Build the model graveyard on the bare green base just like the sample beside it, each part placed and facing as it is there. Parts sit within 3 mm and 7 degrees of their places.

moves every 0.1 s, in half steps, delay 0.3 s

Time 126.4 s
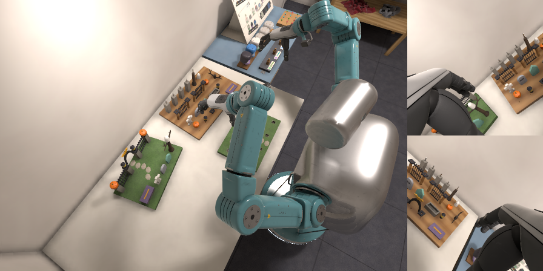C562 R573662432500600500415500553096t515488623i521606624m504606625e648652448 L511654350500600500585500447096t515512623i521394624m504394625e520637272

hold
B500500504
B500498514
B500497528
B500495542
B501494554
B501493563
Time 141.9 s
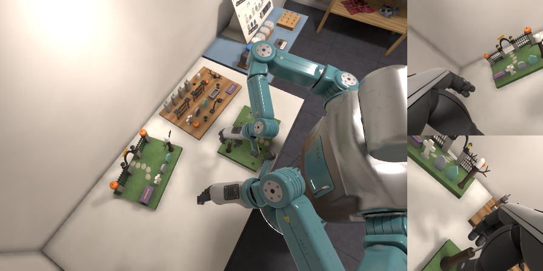C562 R525702349499600502410498544044t516517625i521576626m504576625e554643410 L511653282500600500600500499096t515512623i521394624m504394625e567619216

R444480575504506497500
R437492587504506497500
R433498590504506499500e529502541
R433500590506506499500e526502535
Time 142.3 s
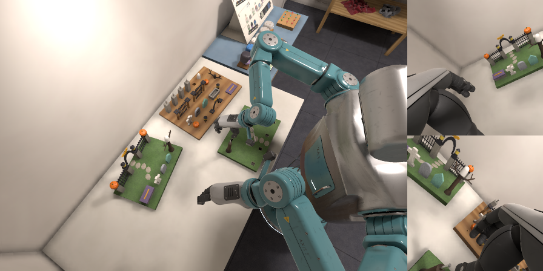C562 R518694360501600503411499546046t515516625i521577625m504577625e559640418 L511654282500600500600500499096t515512623i521394624m504394625e567619216

R435500589506506499500e523506530
R435500589505506497500e517506521
R435502591504506497500e511506514
R435502589504506497500e508506511
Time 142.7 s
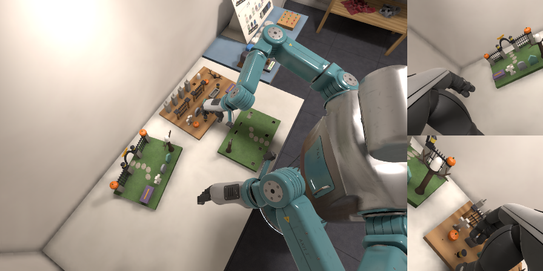C562 R504694379503600506413499550046t516516625i521577625m504577625e564641425 L511654282500600500600500499096t515512623i521394624m504394625e566619216

R433502590506506499500e500506502
R433500590506506499500
R435502587506506499500
R435506587504506499500
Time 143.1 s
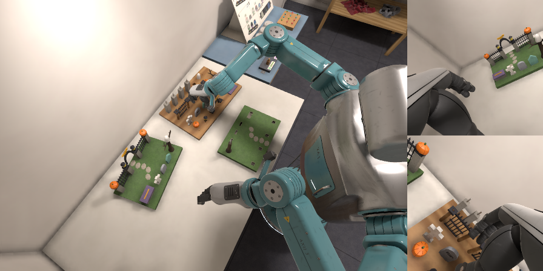C562 R488694401506599510416500554046t515516625i521577625m504577625e565642427 L511654282500600500600500499096t515512623i521394624m504394625e566619216

R435514587504506499500
R438522583504504499500
R445532571504504499500
R461536547504504499500
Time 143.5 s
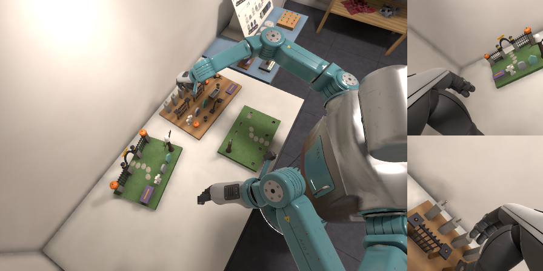C562 R476695418509599512418500557046t515516625i521577625m504577625e562645423 L511653282500600500600500499096t515512623i521394624m504394625e566619216

R478536523
R491522506
hold
hold
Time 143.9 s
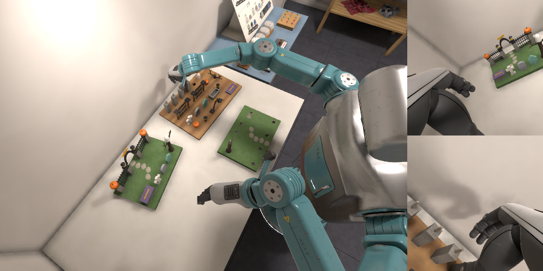C562 R468703429511599514420500559046t515516625i521577625m504577625e556650416 L511654282500600500600500499096t515512623i521394624m504394625e566619216

hold
R498522498t500505500i500498500m501497500
R497544496500498498500t500508500i500495500m501495500e494514491
R497554496m500495500
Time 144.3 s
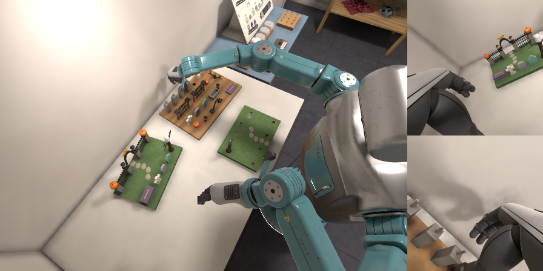C562 R468703429510599514420500559046t516516625i521577625m504577625e556651416 L511654282500600500600500499096t515512623i521394624m504394625e566619216

R498548498t500506499i500496500m500495500
R500534500t499505499i500496500m500495500
R500520500t499505500i500496500m500495500
Ri500496500m500495500
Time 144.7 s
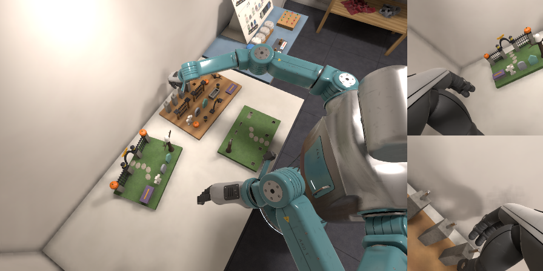C562 R468714428511598514419501559031t516525624i521571625m504571625e555655414 L511654282500600500600500499096t515512623i521394624m504394625e566619216

Rt500503500i500496500m500495500
R500500500t500504500i500496500m500495500
Rt500504500i500496500m500495500
Rt500499500i500496500m500500499
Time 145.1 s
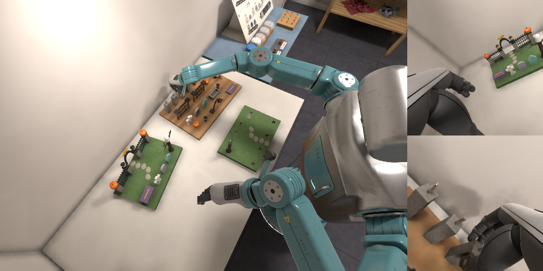C562 R467715428511598514419501559021t515529624i521566625m504564626e555656414 L511654282500600500600500499096t515512623i521394624m504394625e566619216

Rt500503499i500499500m500498499
Rt501508498i499498499m500497499
Rt501513497i499495499m500496499
Rt501513496i500494498m500496498
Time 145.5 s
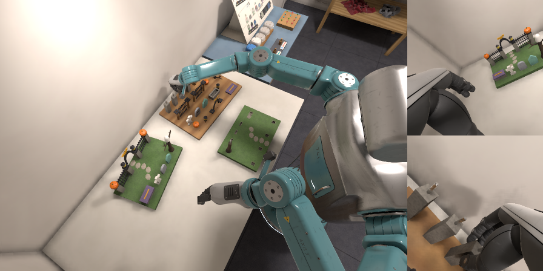C562 R467715428511598514419501559020t515529625i521564626m504563625e555656414 L511654282500600500600500499096t515512623i521394624m504394625e566619216

Ri500493498m500495498
Rm500494498
hold
R500498500
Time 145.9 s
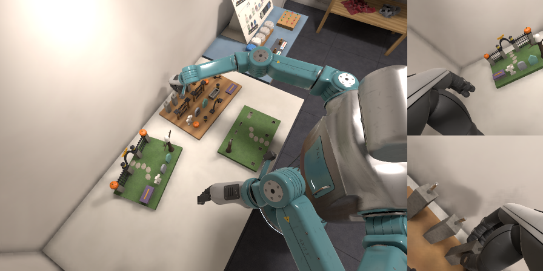C562 R467715428511598514419501559017t515531624i521564625m504563625e555656414 L511654282500600500600500499096t515512623i521394624m504394625e566619216

R500484500
R500462500
R500434500
R502414498
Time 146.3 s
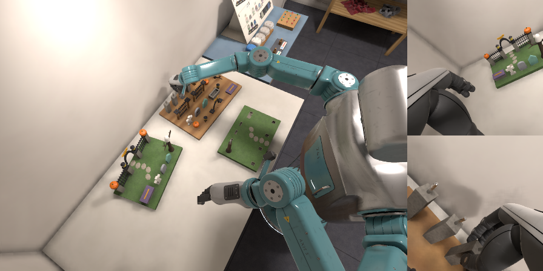C562 R467713429511598514419501559017t515531624i521564625m504563625e555655414 L511654282500600500600500499096t515512623i521394624m504394625e566619216

R507410492
R517420482e513454514
R536440460
R556460435500498500500
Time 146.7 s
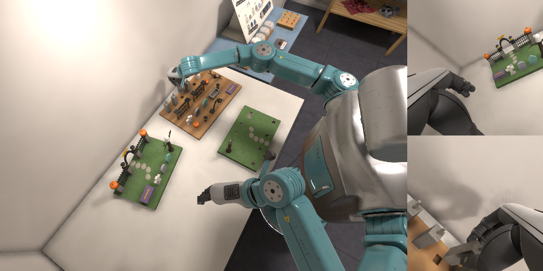C562 R468696427510599514419500559017t515531624i521564625m504563625e556648415 L511654282500600500600500499096t515512623i521394624m504394625e566619216

R569476422
R574486415500498500500
R576494413500498498500e521484520
R576498413500498498500e512482510
